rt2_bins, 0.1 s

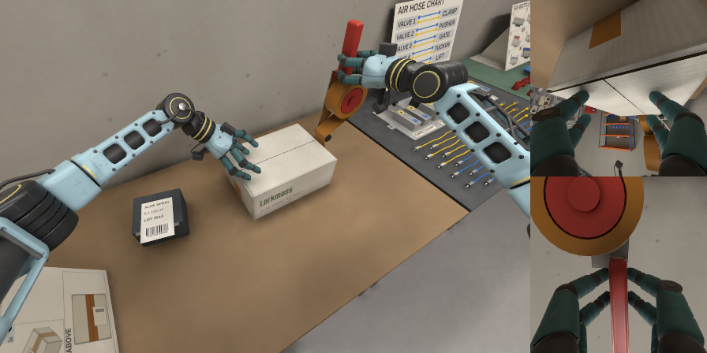R 725 -201 327, 84 49 -23, -50 87 1, 16, tips 19 -16 129, 19 15 130, -19 16 130, -19 -15 130. L 587 39 136, 6 -70 -71, 100 8 0, 79, tips 19 48 131, 19 -47 131, -19 -48 131, -19 48 131. Base. Head 0 49. Camera 131 -2 588, 66 0 -75, 0 -100 0

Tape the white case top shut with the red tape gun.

0 121 140 128 115 120 128 253 128 128 128 128 128 128 128 128 128 128 128 128 128 128 128 128 128 128 55 128 128 128 128 128 128 128 128 128 128 128 128 128 128 128 128 128
